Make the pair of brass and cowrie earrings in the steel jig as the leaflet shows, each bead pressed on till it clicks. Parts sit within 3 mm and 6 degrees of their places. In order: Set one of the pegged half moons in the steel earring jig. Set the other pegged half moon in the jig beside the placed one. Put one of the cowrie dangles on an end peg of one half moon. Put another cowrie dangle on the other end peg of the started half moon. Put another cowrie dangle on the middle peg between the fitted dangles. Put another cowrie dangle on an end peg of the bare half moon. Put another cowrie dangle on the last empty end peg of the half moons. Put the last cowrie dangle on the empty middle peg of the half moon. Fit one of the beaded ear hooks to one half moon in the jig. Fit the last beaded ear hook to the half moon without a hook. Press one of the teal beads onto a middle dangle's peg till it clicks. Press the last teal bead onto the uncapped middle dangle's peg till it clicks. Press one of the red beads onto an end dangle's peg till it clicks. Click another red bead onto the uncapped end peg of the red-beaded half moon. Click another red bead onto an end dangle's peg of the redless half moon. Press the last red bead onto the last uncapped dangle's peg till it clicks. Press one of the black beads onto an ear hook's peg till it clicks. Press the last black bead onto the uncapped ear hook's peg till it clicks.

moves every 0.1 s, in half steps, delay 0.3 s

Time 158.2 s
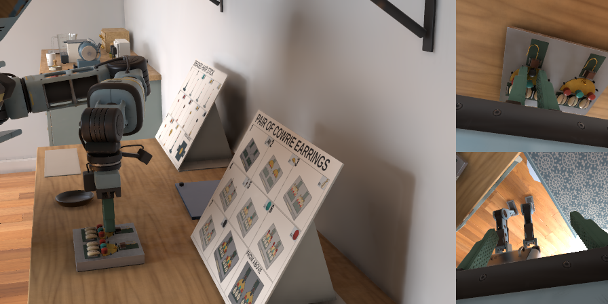C514 R390571502500600500476500403110e367536432 L442623572500600500527500404016e444556649

L526484577
L533492599
L536496608
L539500613503502501500
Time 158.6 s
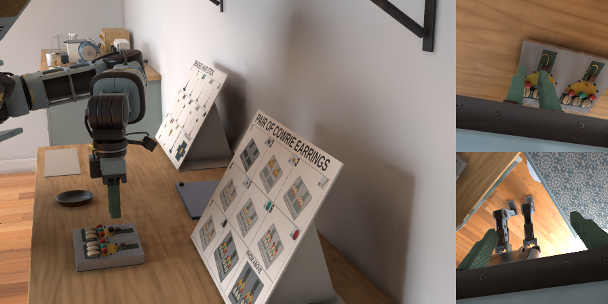C514 R390571502500600500475500403110e367536432 L445618581500600500526500403020e441553656

L538500612e439510578
L539500613e436508573
L539500613500502500500e437512563
L539502613
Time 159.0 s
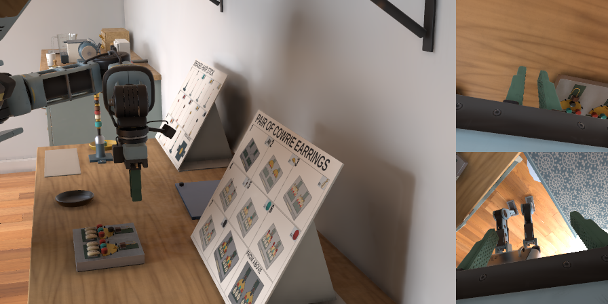C514 R390571502500600500476500403110e367536432 L453617605500600500525500403020e430556676

L538502612
L538508612502502499500
L538514612
L533522599
